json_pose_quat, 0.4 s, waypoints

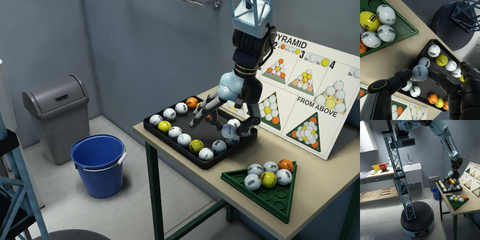R 445 -414 99, -7 16 -98, -38 91 17, 37, tips 0 -31 176, 30 102 173, 0 29 178, -30 104 173. Camera -353 -851 736, 66 51 -56, 59 -80 -3
{"arm": {"position": [0.445, -0.414, 0.099], "rotation": [0.018, 0.199, -0.976, -0.085], "gripper": 0.037, "thumb": [0.000, -0.031, 0.176], "index": [0.030, 0.102, 0.173], "middle": [0.000, 0.029, 0.178], "ring": [-0.030, 0.104, 0.173]}}

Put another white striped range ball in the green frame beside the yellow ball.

{"arm": {"position": [0.396, -0.495, 0.099], "rotation": [0.024, 0.285, -0.955, -0.077], "gripper": 0.022, "thumb": [0.000, -0.023, 0.174], "index": [0.030, 0.094, 0.176], "middle": [0.000, 0.018, 0.174], "ring": [-0.030, 0.100, 0.175]}}
